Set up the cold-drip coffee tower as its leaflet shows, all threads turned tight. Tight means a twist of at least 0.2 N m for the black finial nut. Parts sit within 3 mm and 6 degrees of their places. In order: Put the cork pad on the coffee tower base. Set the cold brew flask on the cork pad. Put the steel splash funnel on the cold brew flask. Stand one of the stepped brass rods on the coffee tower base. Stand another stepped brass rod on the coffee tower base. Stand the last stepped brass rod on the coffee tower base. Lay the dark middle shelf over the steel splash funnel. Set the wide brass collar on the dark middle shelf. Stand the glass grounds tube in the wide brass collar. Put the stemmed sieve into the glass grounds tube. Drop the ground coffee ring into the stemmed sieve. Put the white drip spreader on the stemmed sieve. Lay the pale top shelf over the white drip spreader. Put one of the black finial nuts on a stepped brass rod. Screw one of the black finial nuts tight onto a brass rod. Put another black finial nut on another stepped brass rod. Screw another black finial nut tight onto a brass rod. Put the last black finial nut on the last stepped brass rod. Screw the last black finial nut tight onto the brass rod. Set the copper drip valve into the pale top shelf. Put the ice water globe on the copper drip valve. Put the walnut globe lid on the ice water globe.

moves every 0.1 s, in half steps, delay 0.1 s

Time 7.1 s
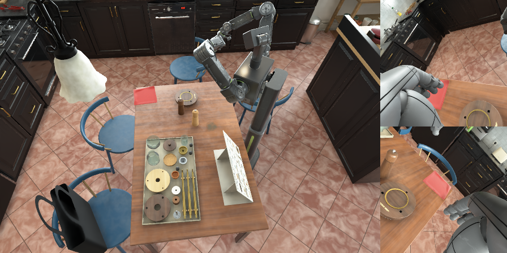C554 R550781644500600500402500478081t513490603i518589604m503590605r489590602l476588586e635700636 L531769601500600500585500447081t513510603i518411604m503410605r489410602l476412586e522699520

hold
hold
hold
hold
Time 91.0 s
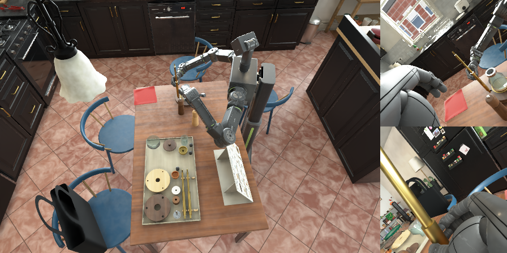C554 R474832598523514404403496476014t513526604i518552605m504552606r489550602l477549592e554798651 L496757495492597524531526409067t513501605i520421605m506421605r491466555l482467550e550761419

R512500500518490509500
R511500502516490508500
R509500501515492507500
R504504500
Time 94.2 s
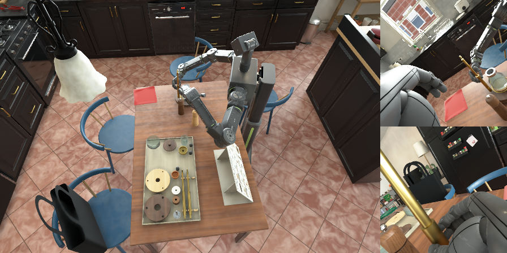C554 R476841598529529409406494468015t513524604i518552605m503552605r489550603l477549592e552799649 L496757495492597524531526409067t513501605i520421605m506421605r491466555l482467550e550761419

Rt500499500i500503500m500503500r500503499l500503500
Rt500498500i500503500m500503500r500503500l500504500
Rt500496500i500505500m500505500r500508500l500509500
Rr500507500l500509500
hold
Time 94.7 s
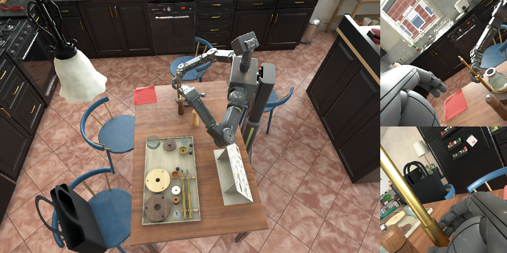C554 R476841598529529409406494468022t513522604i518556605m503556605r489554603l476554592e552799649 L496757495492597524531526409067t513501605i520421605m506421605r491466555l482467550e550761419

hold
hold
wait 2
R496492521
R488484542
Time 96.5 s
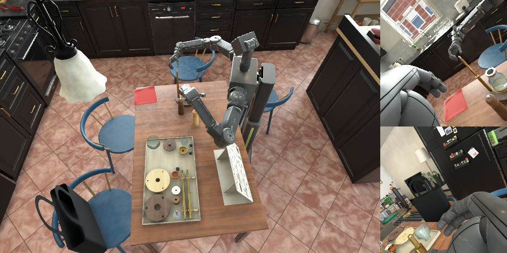C554 R472793610529530409405494468027t513519604i518559605m503559605r489560602l476561592e555776660 L496757495492597524531526409067t513501605i520421605m506421605r491466555l482467550e550761419

R509408482e503442507
R508430486e501444503 Le497502501
R505458491e500464500
hold
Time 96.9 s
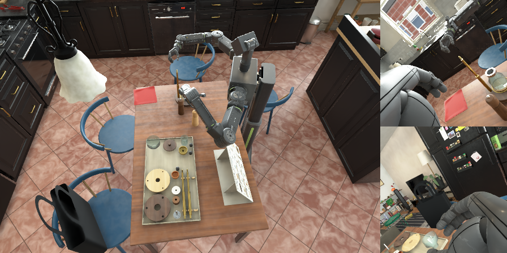C554 R474776607529530409405494468027t513519604i518559605m503559605r489560602l476561592e557766662 L496757495492597524531526409067t513501605i520421605m506421605r491466555l482467550e550761419

hold
hold
R503498502
R504488500e497490498 L503488499e497490501
R503472499e497472498 L503472499e497474501
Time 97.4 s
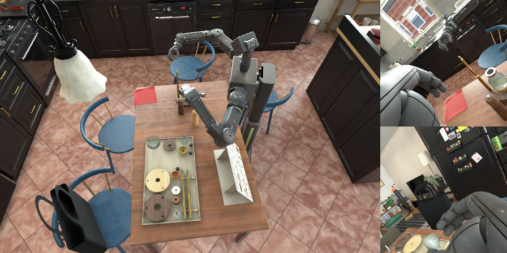C554 R474773607529530409405494468027t513519604i518559605m503559605r489560602l476561592e557764662 L496757495492597524531526409067t513501605i520421605m506421605r491466555l482467550e550761419

R503454499e497456498 L503454499e496456502
R503442499e497446498 L504442500e494448501
R503438499e497444498 L504438500e493444503
R503442499e497446498 L502442501e496446502
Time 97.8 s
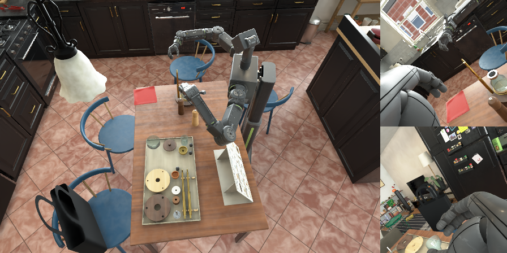C554 R474767607529530409405494468027t513519604i518559605m503559605r489560602l476561592e557757662 L496750495492597524531526409067t513501605i520421605m506421605r491466555l482467550e549755419

R502456501e497452498 L502456501e503450499
R502474501
L503490499
hold
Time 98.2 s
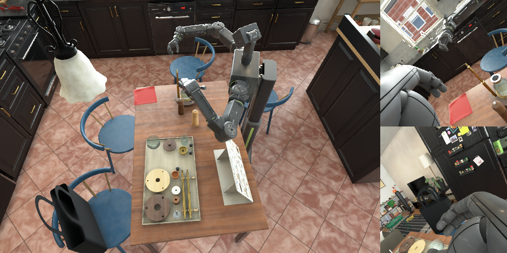C554 R474758607529530409406494468027t513519604i518559605m503559605r489560602l476561592e557749662 L496742495492597524531526409067t513501605i520421605m506421605r491466555l482467550e550746419

R503498499
hold
hold
B500501501
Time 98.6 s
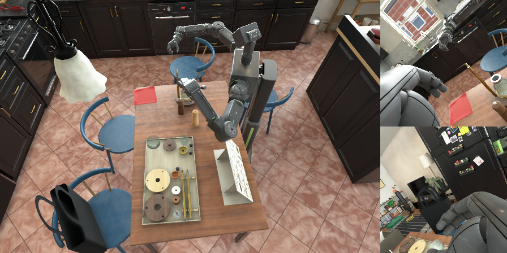C554 R474758607529530409405494468027t513519604i518559605m503559605r489560602l476561592e557748662 L496742495492597524531526409067t513501605i520421605m506421605r491466555l482467550e550746419

B499506508
B497516521
B494527536
B492537549
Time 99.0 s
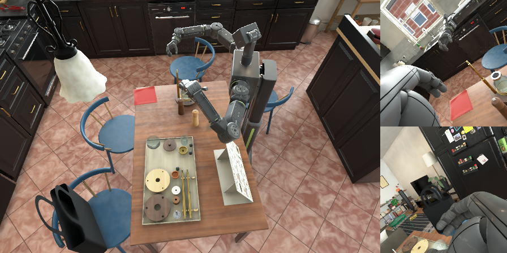C554 R471759599533529410407494464027t513519604i518559605m503559605r489560602l476561592e553748657 L498742488491597523535525410067t513501605i520421605m506421605r491466555l482467550e553746415

B490546560
B488552568
B487555572
B487555573
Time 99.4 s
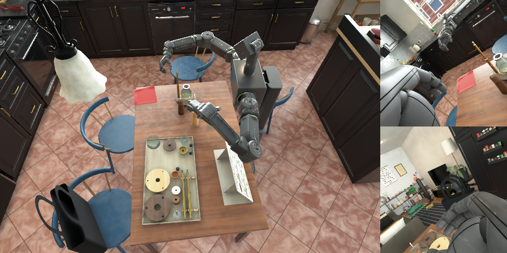C554 R464758550549530418415494447027t513519604i518559605m503559605r489560602l476561592e535748628 L510742447487597522551526418067t513501605i520421605m506421605r491466555l482467550e577746389

B488553571
B489549565
B490542556
B492533544
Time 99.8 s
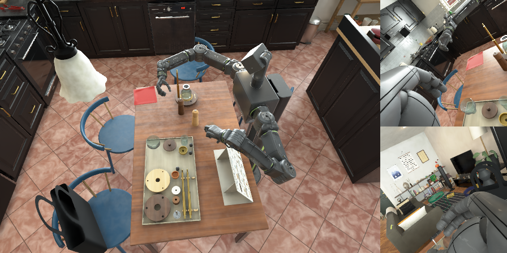C554 R467758499564530430428494431027t513519604i518559605m503559605r489560602l476561592e520748589 L533742407482597519567526430067t513501605i520421605m506421605r491466555l482467550e610746364

B495523530
B498512515
B501506509
B504511516
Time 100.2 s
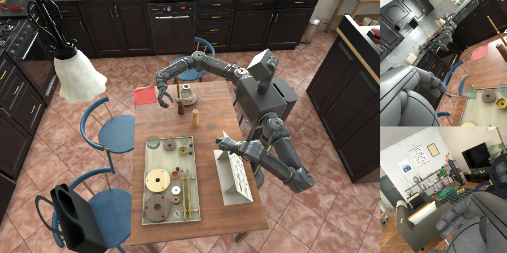C554 R471758480570530435433494426027t513519604i518559605m503559605r489560602l476561592e516749570 L544742394481597518572526435067t513501605i520421605m506421605r491466555l482467550e627746354

B507521530
B510532544
B512541556
B513547566
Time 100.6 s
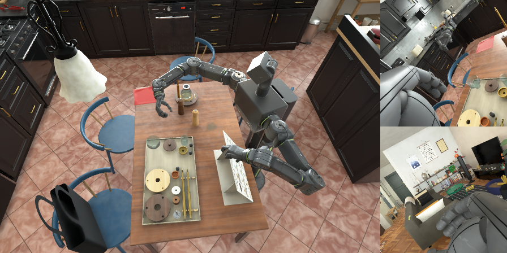C554 R471758457576529442441494420027t513519604i518559605m503559605r489560602l476561592e509748552 L553742378479597515578525443067t513501605i520421605m506421605r491466555l482467550e638746347

B514551572
B515553574
B514552572
B513549568
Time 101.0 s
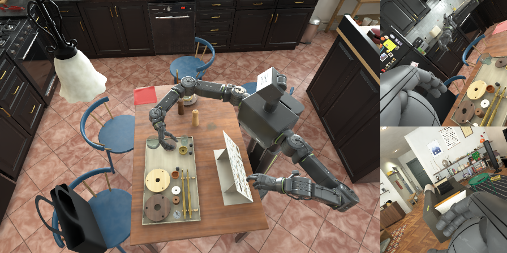C554 R483758403587530460460494409027t513519604i518559605m503559605r489560602l476561592e500748507 L580742343477597510588526461067t513501605i520421605m506421605r491466555l482467550e668746333

B512543561
B511536551
B508527538
B505517524
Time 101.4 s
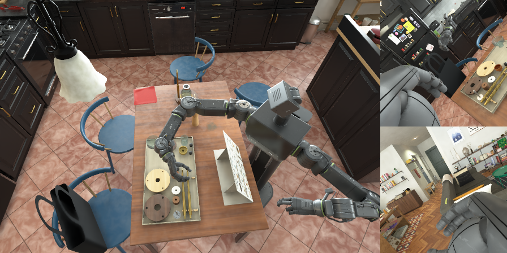C554 R501758362592530475476494403027t513519604i518559605m503559605r489560602l476561592e499748467 L607743320475597507594526477067t513501605i520421605m506421605r491466555l482467550e697746326

hold
hold
hold
hold
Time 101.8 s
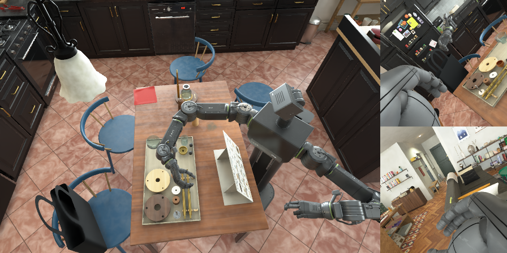C554 R504758358593529478478494403027t513519604i518559605m503559605r489560602l476561592e500749458 L611742319475597505594526479067t513501605i520421605m506421605r491466555l482467550e703746325

hold
hold
hold
hold
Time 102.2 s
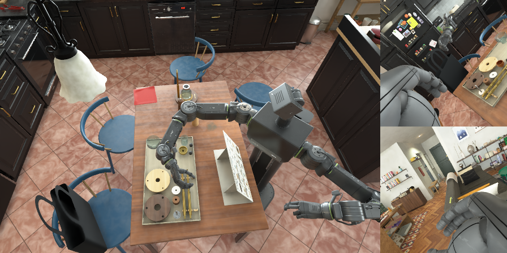C554 R504758357593530478478494403027t513519604i518559605m503559605r489560602l476561592e500748457 L611742318475597506594526479067t513501605i520421605m506421605r491466555l482467550e703746325

hold
hold
hold
hold
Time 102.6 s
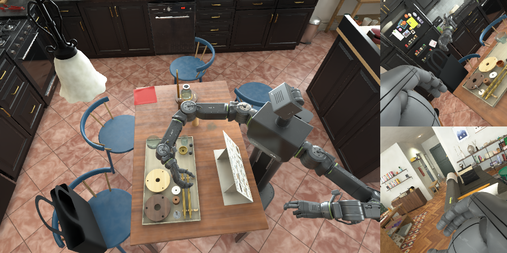C554 R504758358593530477478494403027t513519604i518559605m503559605r489560602l476561592e500748457 L611742319475597506594526479067t513501605i520421605m506421605r491466555l482467550e703746325

R506512504496494506500t500501500m500499500
R510526508494486512500
R516544510490478520500
R522556512486472524500
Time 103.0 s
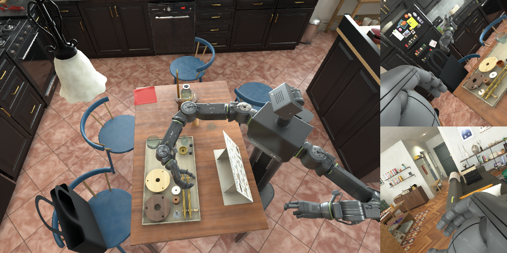C554 R505761358593533481483491402026t513520604i518559605m503558605r489560602l476561592e500749457 L611742318475597506594526479067t513501605i520421605m506421605r491466555l482467550e703746325

R524562514484470528500m500501500
R526566514484468528500
R524566516484468528500
R524566516484466528500
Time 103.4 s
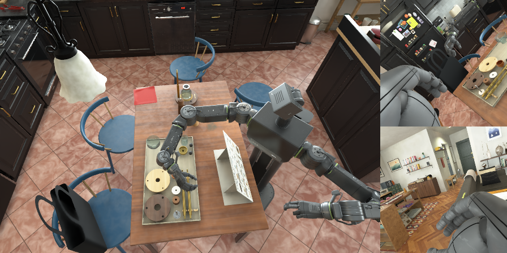C554 R508773361588547494503481402026t513520604i518559605m503559605r489560602l476561592e500753453 L611742318475597506594526479067t513501605i520421605m506421605r491466555l482467550e703746325

R524566516484466530500
R522566514484468530500
R520566514484468530500
R518566514484468530500
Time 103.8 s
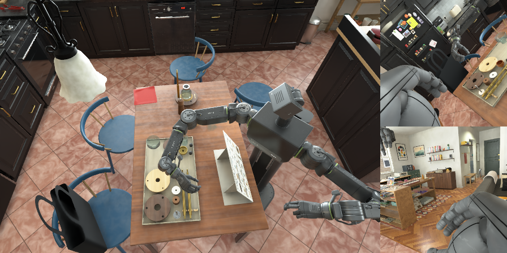C554 R512785363579561505526474407026t513520604i518559605m503559605r489560602l476561592e501756449 L611742318475597506594526479067t513501605i520421605m506421605r491466555l482467550e703746325

R516566516484466530500
R514566516484466530500
R512566516484466530500
R510566514484468530500
